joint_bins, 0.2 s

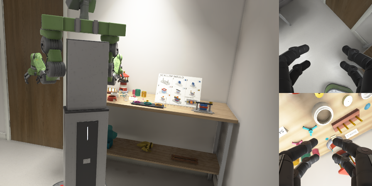R joints 30 -31 77 80 39 -116 -17, 479 -423 186, 46 -25 -85, 83 48 30, 28, tips 19 -22 147, 18 22 146, -18 22 147, -18 -22 146. L joints 15 -26 78 65 30 -101 119, 568 330 149, 52 15 -84, 24 -97 -3, 64, tips 18 40 147, 18 -40 146, -18 -40 146, -18 40 147. Torso joints 799. Base. Camera -1484 280 544, 88 -42 -22, -42 -91 8

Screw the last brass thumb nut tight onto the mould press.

128 132 124 131 131 123 83 57 128 128 128 128 128 128 128 128 128 128 128 128 128 128 128 128 128 128 128 131 128 128 128 128 128 128 128 128 128 128 128 128 128 128 128 128
